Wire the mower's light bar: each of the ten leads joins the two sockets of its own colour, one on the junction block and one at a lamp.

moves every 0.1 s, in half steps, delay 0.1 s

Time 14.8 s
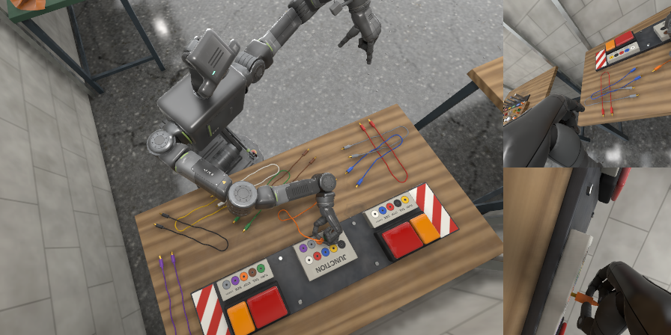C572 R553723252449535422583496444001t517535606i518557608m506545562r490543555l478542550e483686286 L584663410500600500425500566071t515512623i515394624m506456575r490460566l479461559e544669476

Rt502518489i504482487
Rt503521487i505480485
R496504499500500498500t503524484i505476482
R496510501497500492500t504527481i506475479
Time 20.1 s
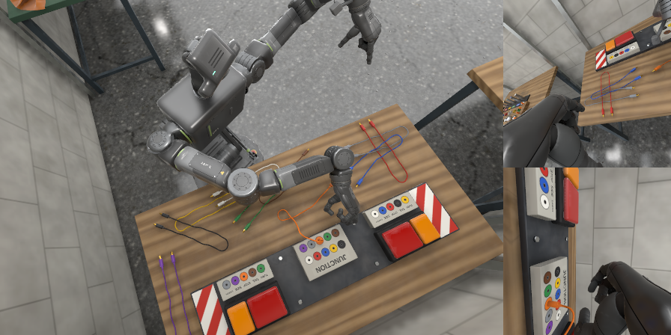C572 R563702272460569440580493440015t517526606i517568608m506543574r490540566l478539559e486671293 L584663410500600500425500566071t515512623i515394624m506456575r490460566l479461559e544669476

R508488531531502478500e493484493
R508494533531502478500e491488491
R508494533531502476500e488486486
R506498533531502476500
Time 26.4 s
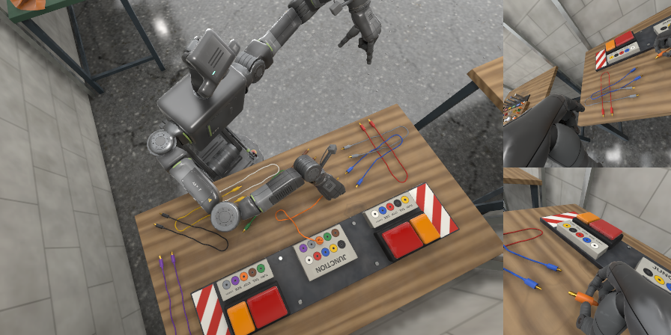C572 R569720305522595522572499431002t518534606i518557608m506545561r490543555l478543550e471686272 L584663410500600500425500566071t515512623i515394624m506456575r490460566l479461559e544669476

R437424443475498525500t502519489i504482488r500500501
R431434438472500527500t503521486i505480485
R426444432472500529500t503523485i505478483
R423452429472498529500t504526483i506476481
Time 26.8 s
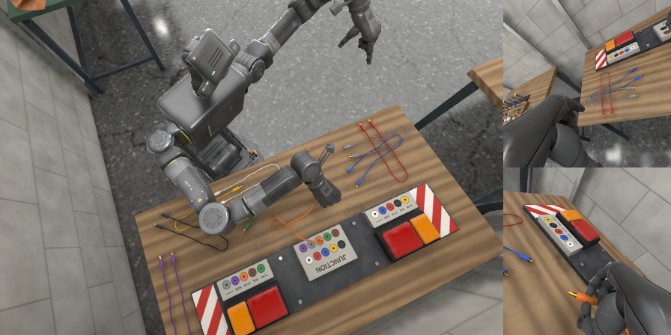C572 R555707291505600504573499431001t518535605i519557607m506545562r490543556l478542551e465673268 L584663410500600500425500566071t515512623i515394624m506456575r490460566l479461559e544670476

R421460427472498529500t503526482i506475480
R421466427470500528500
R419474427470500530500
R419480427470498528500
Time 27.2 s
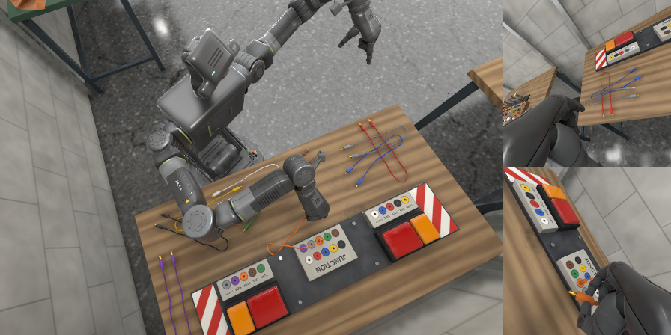C572 R540700277487598485573499432001t518535605i519557607m506545562r490543556l478542551e459666265 L584663410500600500425500566071t515512623i515394624m506456575r490460566l479461559e544670476

R419484427470498528500t503524484i505477482
R419488425470500528500t503523484
R419494427470500528500t502520488i504480486r500500499e453470488
R419500427470500526500t502516491i503484490m500500499r500501499l500500499e449472489
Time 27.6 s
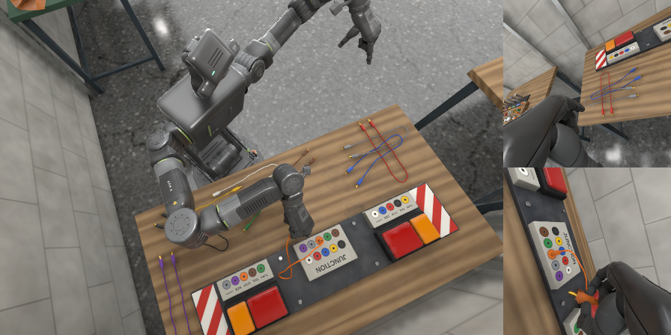C572 R523697261469588465574500432001t518535605i519557607m506545562r490543556l478542551e449661262 L584663410500600500425500566071t515512623i515394624m506456575r490460566l479461559e544670476

R419502427470500528500t501512494i502487493
R421508427472498529500i502487492l501500500
R421514427470498526500m500500501e451492489
R419520427470500526500r500499500e452486494
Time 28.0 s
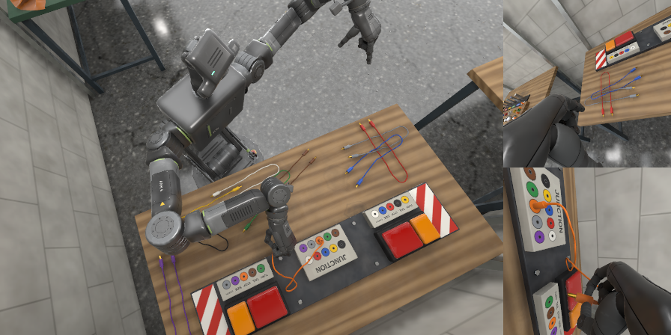C572 R507698245453571448575500433001t517535606i521557608m506545561r490544555l478543550e439657259 L584663410500600500425500566071t515512623i515394624m506456575r490460566l479461559e544670476

R421526429470500528500
R424532431470498526500
R428544436473498525500t503513493
R437550443477500521500
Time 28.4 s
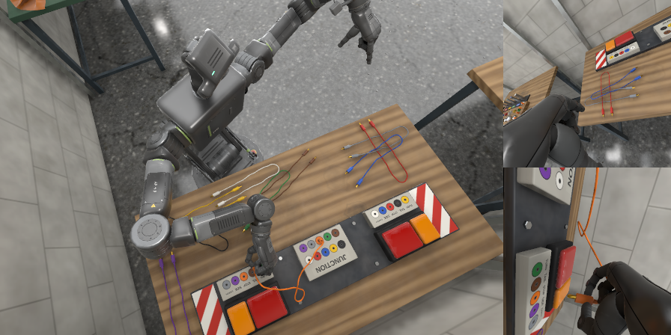C572 R489705228441546433575500434001t517534606i521557608m506545562r490543555l478542550e426658256 L584663410500600500425500566071t515512623i515394624m506456575r490460566l479461559e544670476

R451556457482500516500
R467558471t503513493
R484544486
R493520495
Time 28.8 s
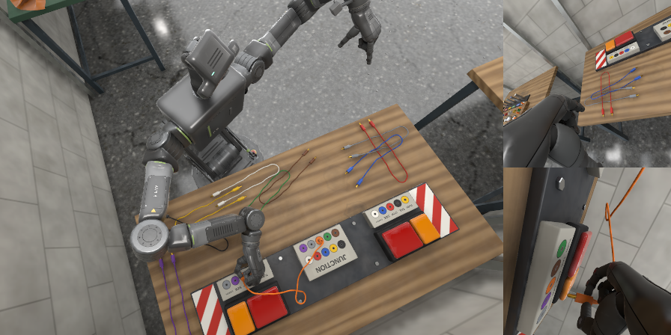C572 R482715221439536430575500434001t518534606i521557608m506545562r490543555l478542550e424663254 L584663410500600500425500566071t515512623i515394624m506456575r490460566l479461559e544670476

R496504499
hold
R498498500
hold
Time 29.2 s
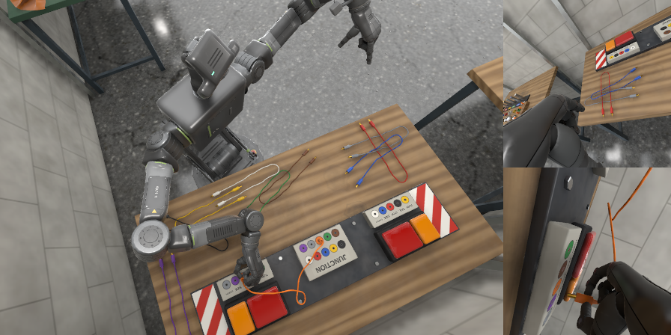C572 R482716221439536430575500434001t518534606i521557608m506545562r490543555l478542550e424664254 L584663410500600500425500566071t515512623i515394624m506456575r490460566l479461559e544670476

hold
R498506500494500499500
R500512500486500496500
R500516500482500496500
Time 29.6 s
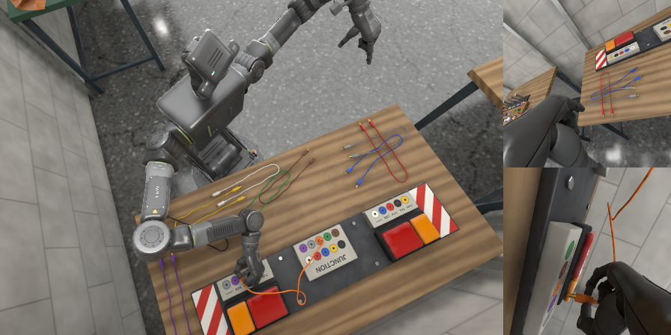C572 R482717221439535429575498434001t518534606i521557608m506545562r490543555l478542550e424664254 L584663410500600500425500566071t515512623i515394624m506456575r490460566l479461559e544670476

R502516500484500496500t504513493
R500512500490500497500
R498508500
hold
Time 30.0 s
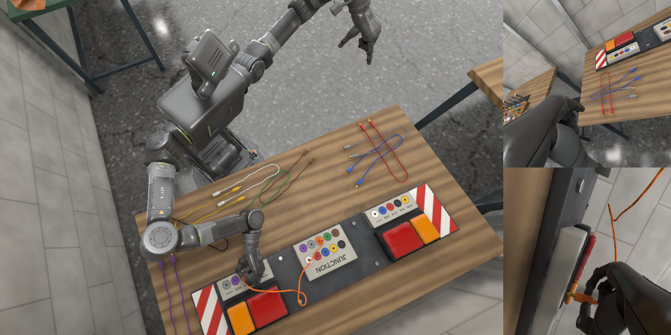C572 R482720220440530426575490435002t519534606i521557608m506545562r490543555l478542550e428667254 L584663410500600500425500566071t515512623i515394624m506456575r490460566l479461559e544670476

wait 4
R498500502
hold
hold
hold
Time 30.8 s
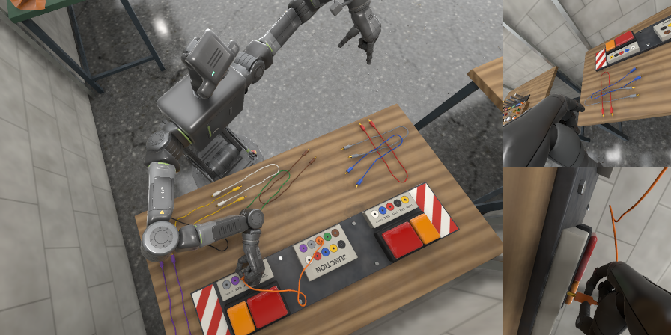C572 R482721221440530426575490435002t519534606i521557608m506545562r490543555l478542550e428667254 L584663410500600500425500566071t515512623i515394624m506456575r490460566l479461559e544670476

hold
R496498499
R492498501
R486500500
R488502500
R494504499
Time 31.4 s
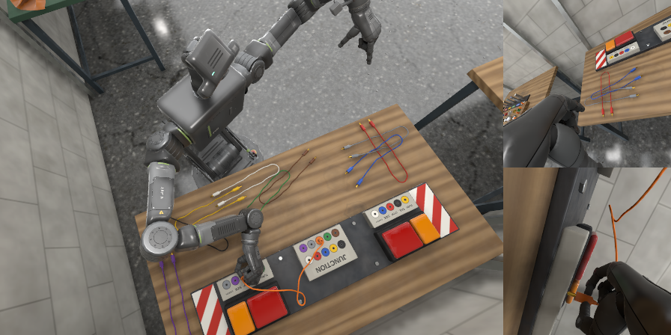C572 R481721221440530426575490435002t519534606i521557608m506545562r490543555l478542550e427667253 L584663410500600500425500566071t515512623i515394624m506456575r490460566l479461559e544670476

R498506500
R498506500
R498508502506500501500t504516491i501484489
R498510502510500501500t505519489i502482487
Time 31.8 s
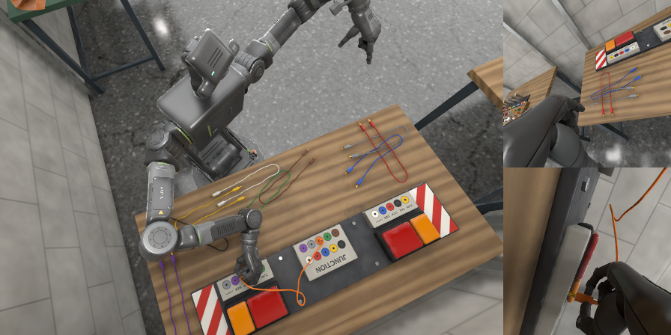C572 R481721221440530426575489435001t519534606i521557608m506545562r490543555l478542550e427667253 L584663410500600500425500566071t515512623i515394624m506456575r490460566l479461559e544670476

Rt505521487i503480486
R498508500504500501500t505524485i505479485
R498508498t505526482i506477482
Rt505527481i506476481
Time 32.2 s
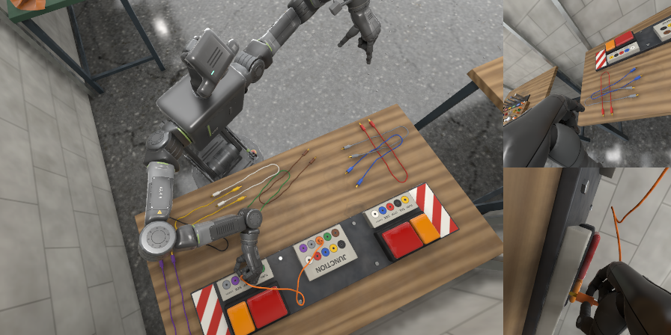C572 R481722221439533427575492434001t519535606i519556607m506545562r490543555l478542550e426667253 L584663410500600500425500566071t515512623i515394624m506456575r490460566l479461559e544670476

hold
R498506498
R498498498
R498492498
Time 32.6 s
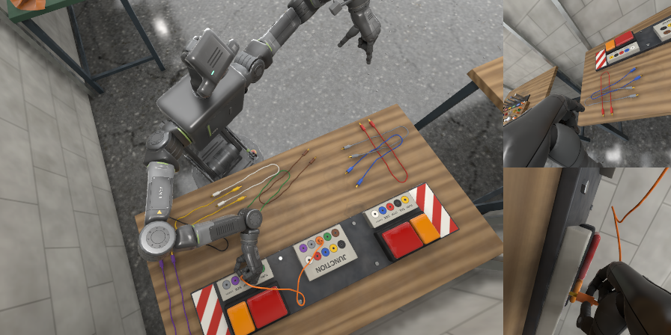C572 R481722221439533427575493434001t519535606i519557607m506545562r490543555l478542550e426667253 L584663410500600500425500566071t515512623i515394624m506456575r490460566l479461559e544670476

R502492498
R504494499t502523486i505478485
R502500500t501519489i504482488m500501498r500501499l500500499
R500504500t501515492i503485491
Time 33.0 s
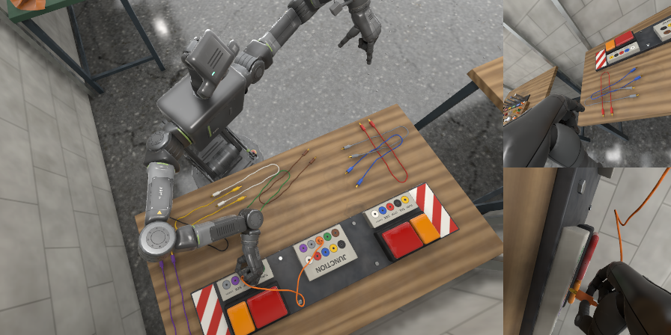C572 R482721221439533428575493434001t522535605i519557607m506545562r490543555l478542550e426667253 L584663410500600500425500566071t515512623i515394624m506456575r490460566l479461559e544670476

R498508500t500511495i502488493
R498510500m500499501
R496512499t500515492i501484489r500500501l500500501
Rt500520489i497481487
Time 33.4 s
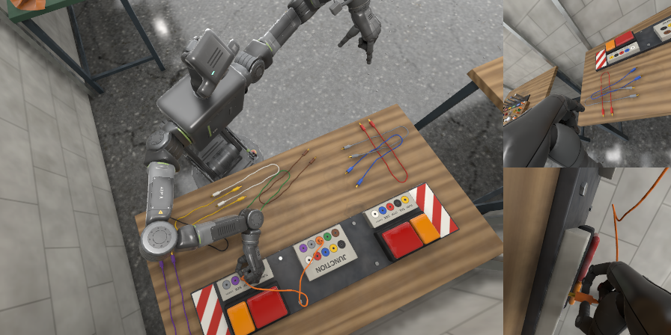C572 R482722221439533427575492434001t519535605i525557609m506545562r490544555l478542550e427667253 L584663410500600500425500566071t515512623i515394624m506456575r490460566l479461559e544670476

Rt502522487i498479485m500500501
Rt503521487i503478485
Rt503517491i503482489m500500499r499500499
Rt503513494i503486492
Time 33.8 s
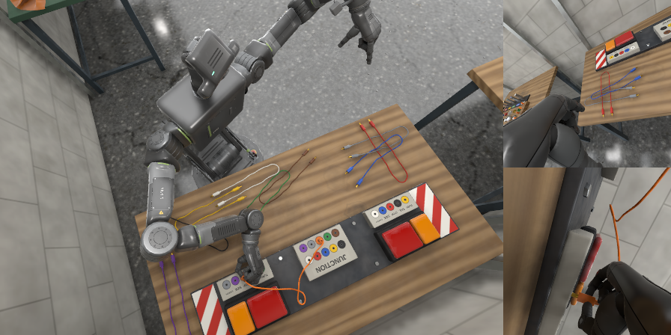C572 R482723221439533427575493434001t516535605i519557608m506545562r490544555l477543550e427668253 L584663410500600500425500566071t515512623i515394624m506456575r490460566l479461559e544670476

hold
Ri503485491m500500501
hold
hold
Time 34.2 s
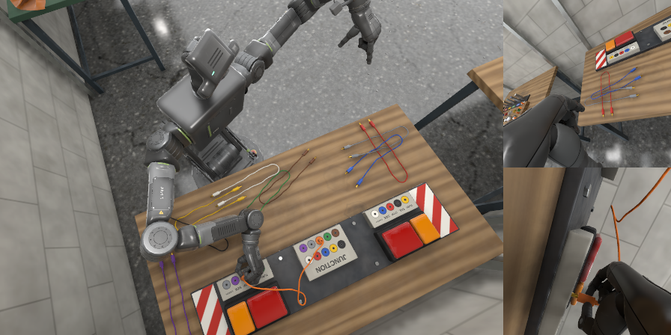C572 R482723221439533428575493434001t516535605i518557609m506545562r489544555l477542550e427668253 L584663410500600500425500566071t515512623i515394624m506456575r490460566l479461559e544670476

R496502499498500498500r500500501
R496510499495500491500
R494516499491500489500
R494520497492500487500t504516492i504483489
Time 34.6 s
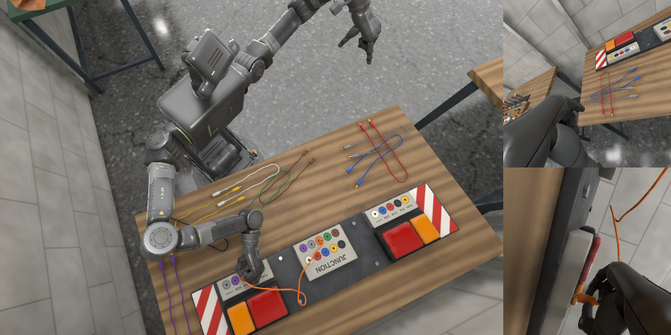C572 R482724221441533427575488434001t515535605i518557609m506545562r489544556l477542550e427668253 L584663410500600500425500566071t515512623i515394624m506456575r490460566l479461559e544670476

R494522497492500487500t505519489i505480486
R494522497493500489500t506522487i505478484
R494524497495500493500t507524485i506476481
Rt508526483i506474479
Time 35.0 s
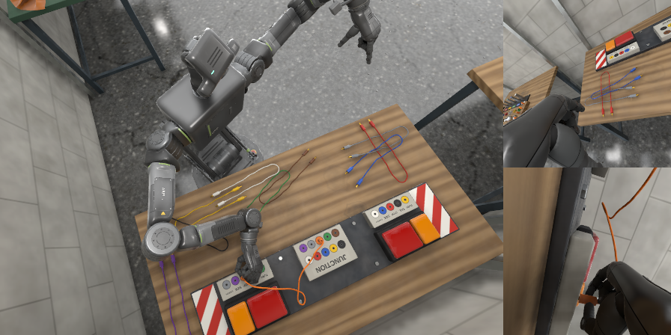C572 R482726221444534425573477436000t512536604i518557608m506545562r489544556l477542550e428671253 L584663410500600500425500566071t515512623i515394624m506456575r490460566l479461559e544670476

R496520497502498500500t509526482i507473478
R496518497504498499500
R496512497504498499500
R496510499504498499500
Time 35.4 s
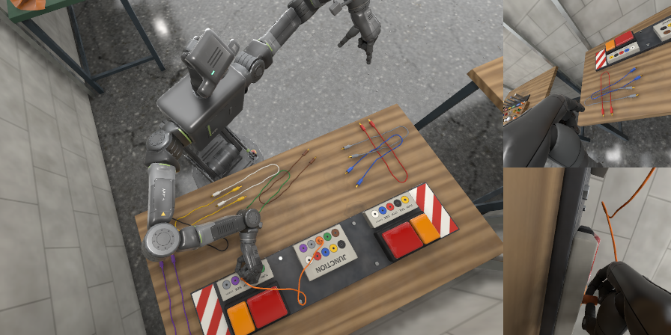C572 R482727221445536425573476436000t512537604i518557608m506545562r489544556l477542550e427672253 L584663410500600500425500566071t515512623i515394624m506456575r490460566l479461559e544670476

R496506499505500505500
R498498498508500515500
R500490498509502521500
R500484500509502523500
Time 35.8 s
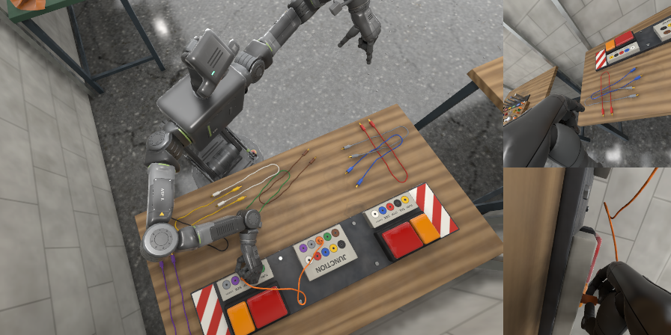C572 R482726221442536426574485435000t514537605i518557608m506545562r489544556l477542550e427670253 L584663410500600500425500566071t515512623i515394624m506456575r490460566l479461559e544670476

R500482500506500517500t507525483i506474480
R500484500503500508500i506474479
R498490500498500498500t506527481i507473478
R498500500493500491500
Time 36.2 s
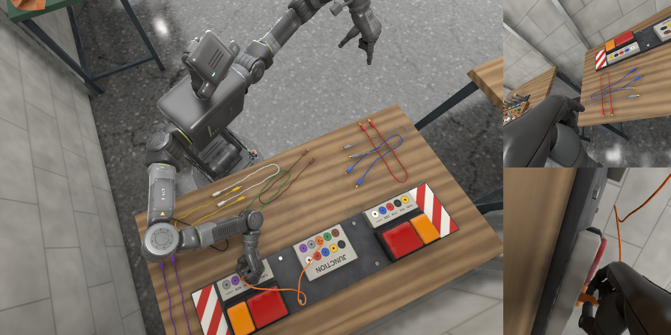C572 R482725221440533428575493434000t516536605i519557608m506545562r489544556l477542550e428669253 L584663410500600500425500566071t515512623i515394624m506456575r490460566l479461559e544670476

R498504502493500491500
hold
hold
Rt506525483i506474479
Rt506521487i505477484m500500499r500500499
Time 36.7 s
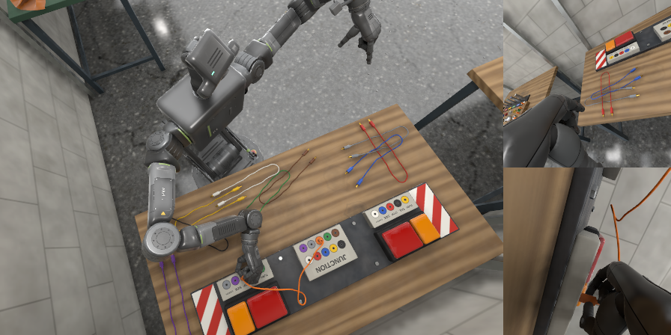C572 R482726221441533427575488434000t515537605i518557608m506545562r489544556l477542550e428670253 L584663410500600500425500566071t515512623i515394624m506456575r490460566l479461559e544670476

Rt505517490i504480487m500501498r500501498l500500499
Rt505513494i503484491
Rt502507497i501492496m500501500r500500499
Rt500501500i500499500m500499502r500500501l500500501
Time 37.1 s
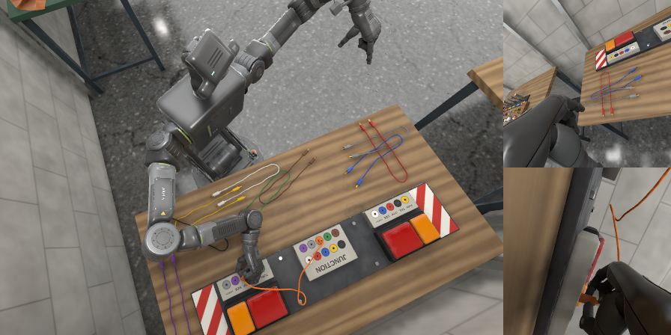C572 R482726221441533426575488435001t515536605i519557609m506546561r490544554l477543550e428670253 L584663410500600500425500566071t515512623i515394624m506456575r490460566l479461559e544670476

Rt499500499i500500499
Rt500499499i500501499m500499501r500500501
Rt500498499i500501499
Rt501497500i500503499r500499501
Rt502492502i500507499m500499505r500500503l501500501
Rt503493501m500499506r500499504l501498503
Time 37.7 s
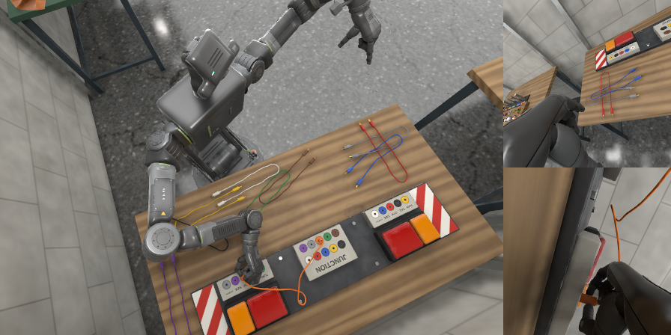C572 R482726221441533427575488434006t514532605i518561608m506545563r490543556l477543551e428670253 L584663410500600500425500566071t515512623i515394624m506456575r490460566l479461559e544670476

Rt502497501i499503500m500500506r500498507l501498504
Rm500500506r500498504l501497506
R498494500506500501500t501502500m500500505
R498486498514500502500m500499504r500500502l500500503
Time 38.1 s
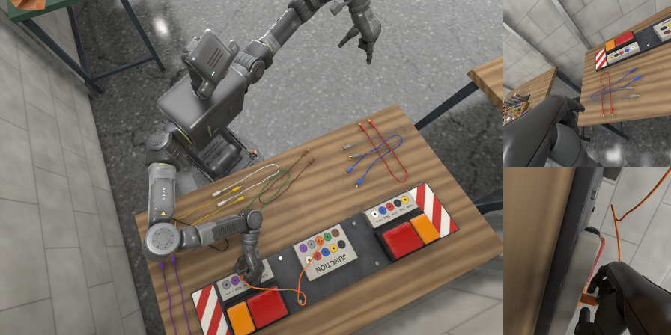C572 R482726221441533427575488434013t517527606i517566608m506544570r490541562l478540555e428670253 L584663410500600500425500566071t515512623i515394624m506456575r490460566l479461559e544670476

R500480498520498503500l501500502
R498480498520498503500r500500502
R498484500516500502500m500500501
Rr500499501l500500501
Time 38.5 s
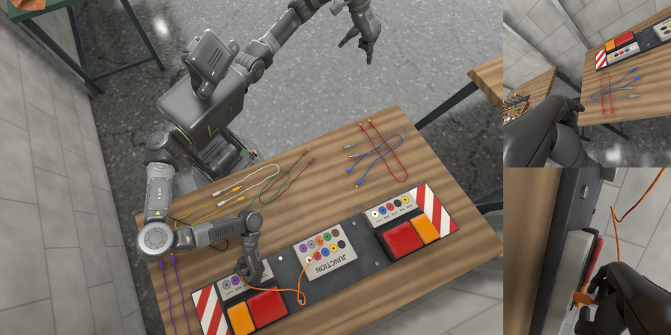C572 R482723221441541431575499434011t517529606i517566608m506543574r490541564l479539559e424666253 L584663410500600500425500566071t515512623i515394624m506456575r490460566l479461559e544670476

Rr500499501
Rr500499502
hold
hold
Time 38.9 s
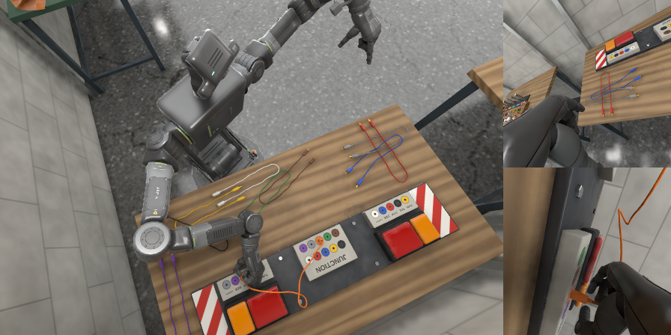C572 R482723221440542432575500434011t517529606i517566608m506543574r490540566l478539560e424666253 L584663410500600500425500566071t515512623i515394624m506456575r490460566l479461559e544670476

hold
hold
hold
hold
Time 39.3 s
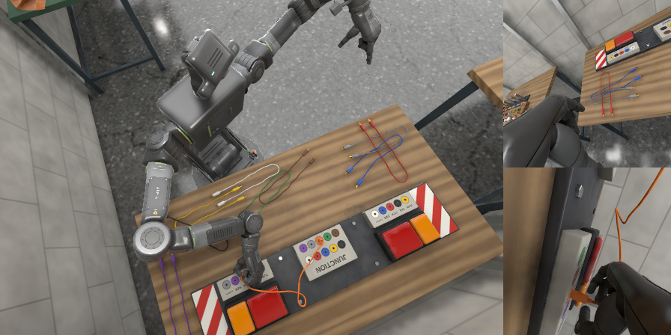C572 R482723221440542432575500434011t517529606i517566608m506543574r490540566l478539560e424666253 L584663410500600500425500566071t515512623i515394624m506456575r490460566l479461559e544670476

hold
Rt500497500i500502499
hold
Ri500502500
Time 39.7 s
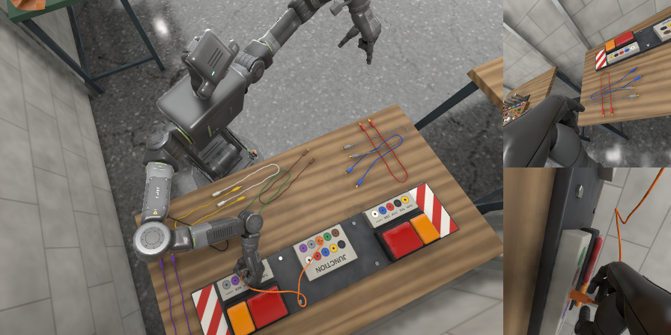C572 R482723221440542432575500434013t517527606i517567608m506543574r490540566l478539560e424666253 L584663410500600500425500566071t515512623i515394624m506456575r490460566l479461559e544670476

hold
R500494500
R500484502
R503472506
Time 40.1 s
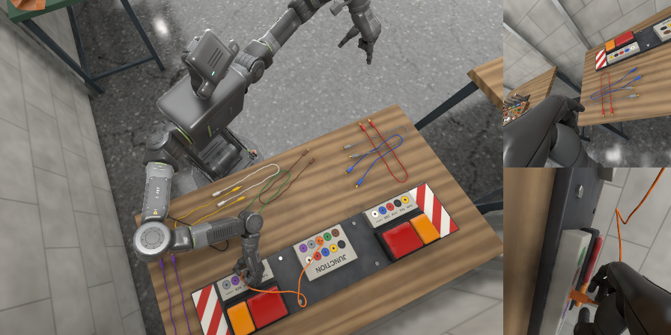C572 R482722221440542432575500434015t517526606i517568608m506543574r490540566l478539560e424666253 L584663410500600500425500566071t515512623i515394624m506456575r490460566l479461559e544670476

R510460515
R521454525
R535454541
R536448547
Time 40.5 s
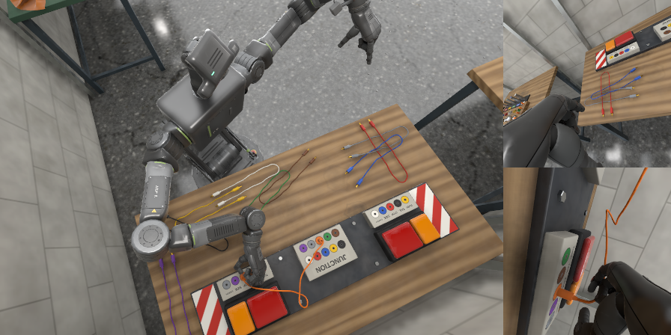C572 R485714225440542432575500434015t517526606i517568608m506543574r490540567l478539560e427661255 L584663410500600500425500566071t515512623i515394624m506456575r490460566l479461559e544670476

R510430530502500498500
R479418507505502495500
R452422496514506488500
R442440494521510481500
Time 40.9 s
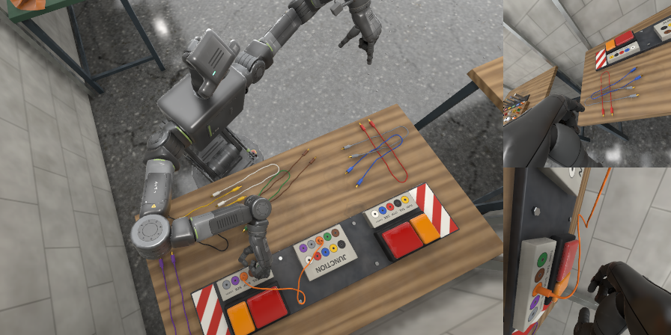C572 R488702230441544433575500434015t517526606i517568608m506543574r490540567l478539560e426656256 L584663410500600500425500566071t515512623i515394624m506456575r490460566l479461559e544670476

R441454492524514475500
R443464492524514475500
R443468492524512475500
R440474494524512475500
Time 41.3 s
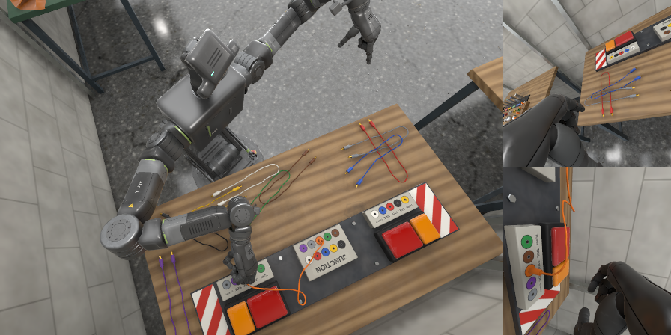C572 R475692229445565448568500427015t517526606i517568608m506543574r490540567l478539560e405656257 L584663410500600500425500566071t515512623i515394624m506456575r490460566l479461559e544670476

R440478494524512473500
R443482492522514473500
R443484492522514473500
R444486493522512473500
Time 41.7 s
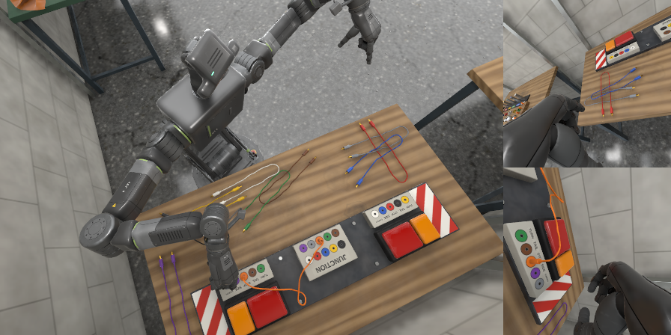C572 R463688228455582465562500421015t517526606i517568608m506543574r490540567l478539560e391661258 L584663410500600500425500566071t515512623i515394624m506456575r490460566l479461559e544670476

R446488493520512472500
R446492493520512472500
R448492493518512472500
R452494494518512470500
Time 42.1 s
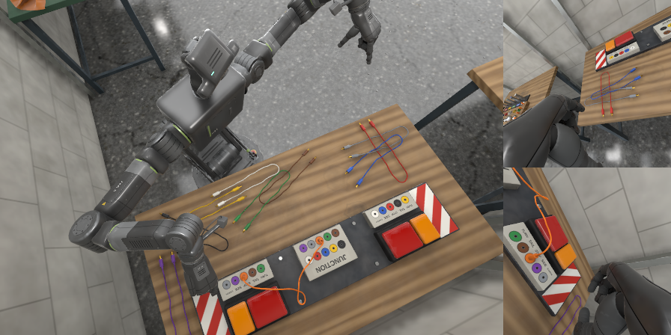C572 R454687228469593479555500417015t517526606i517568608m506543574r490540567l478539560e381667261 L584663410500600500425500566071t515512623i515394624m506456575r490460566l479461559e544670476

R456496494518514470500
R460496495518514470500
R466498496516512470500
R476500497514510474500
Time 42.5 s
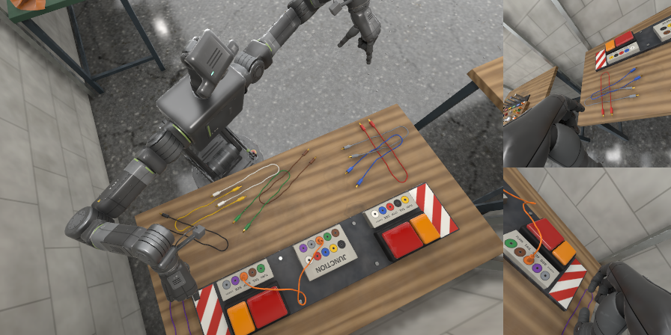C572 R445686227491599495546500411015t517526606i517568608m506543574r490540567l478539560e369676266 L584663410500600500425500566071t515512623i515394624m506456575r490460566l479461559e544670476

R488500498508506485500
hold
hold
hold
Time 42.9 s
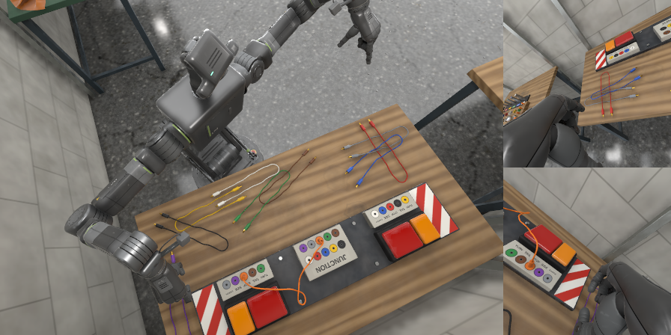C572 R443687227501600500543500410015t517526606i517568608m506543574r490540567l478539560e367679267 L583663410500600500425500566071t515512623i515394624m506456575r490460566l479461559e544670476

hold
hold
R500500498
hold
R502500500
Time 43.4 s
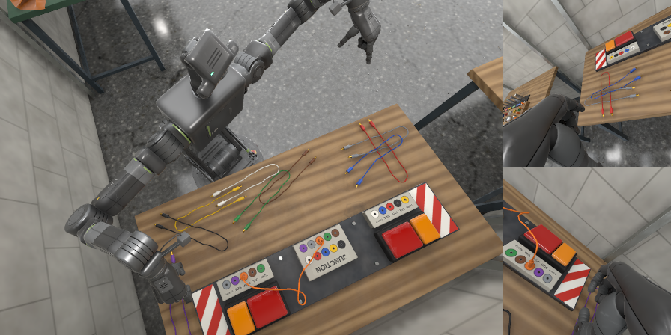C572 R443687227500600500543500410015t517526606i517568608m506543574r490540567l478539560e367678267 L583663410500600500425500566071t515512623i515394624m506456575r490460566l479461559e544670476

hold
hold
hold
B500500495
B501500482
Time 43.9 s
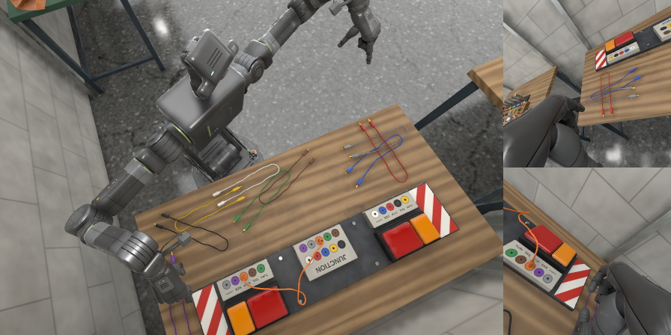C572 R443687227500600500543500410015t517526606i517568608m506543574r490540567l478539560e367678267 L584663410500600500425500566071t515512623i515394624m506456575r490460566l479461559e544670476

B503499465
B504499450
B504499438
B505498432
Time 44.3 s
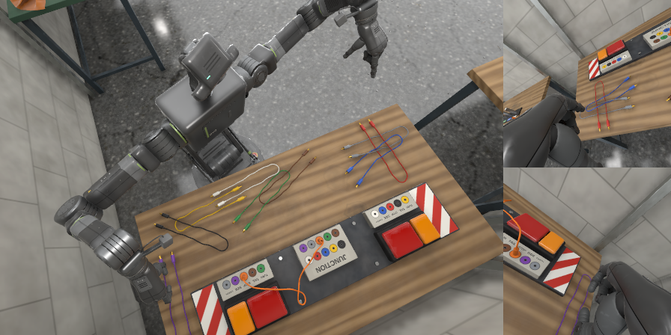C572 R426687227500600500533500406015t517526606i517568608m506543574r490540567l478539560e358678273 L586663393500600500433500574071t515512623i515394624m506456575r490460566l479461559e553670466

B505498429
B505498430
B504499436
B504499446
